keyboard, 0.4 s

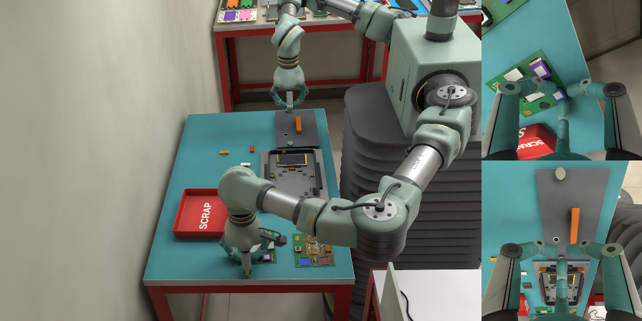R 90 730 1173, 0 100 0, 84 0 -55, 17, tips 0 -16 133, 14 9 133, -14 9 132. L -56 823 660, 0 100 0, 3 0 -100, 21, tips 0 17 130, 18 -7 132, -17 -6 132. Base. Camera 825, -5 62 78, 100 9 0

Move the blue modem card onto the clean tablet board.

R> x1 L> r2 z13 thumb 0 7 3 index 11 -6 4 middle -10 -7 3
